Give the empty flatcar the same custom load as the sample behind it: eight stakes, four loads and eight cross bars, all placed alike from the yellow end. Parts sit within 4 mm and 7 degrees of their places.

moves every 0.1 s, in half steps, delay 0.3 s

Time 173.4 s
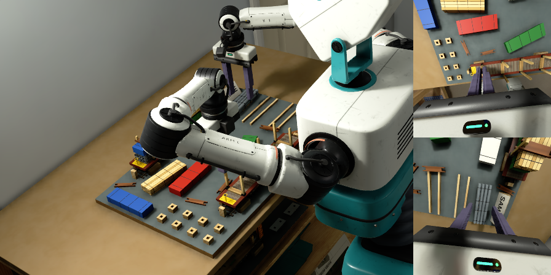C536 R482784692500600500417500556058e556720679 L469769583500600500562500578005e449685513

R499506498 L500510500
R499512498 L500510500
R500520500 L498512501
R502524499 L498514501
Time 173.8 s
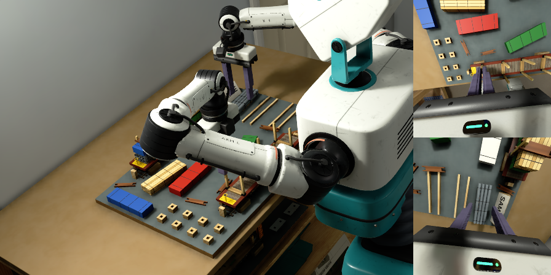C536 R482784692500600500417500556058e556720679 L469770583500600500562500578005e449685513

R502522499 L500510500
R500516500 L500506500
L500504500
hold
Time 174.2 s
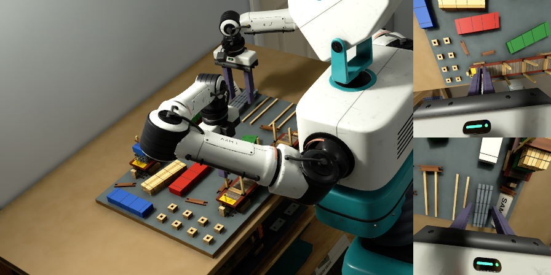C536 R482789692500600500417500556058e556722679 L468773583500600499562500578005e448687513

R500500500
hold
R500500500498500501471 L500502500500500500513
hold
R500500500500500500500
hold
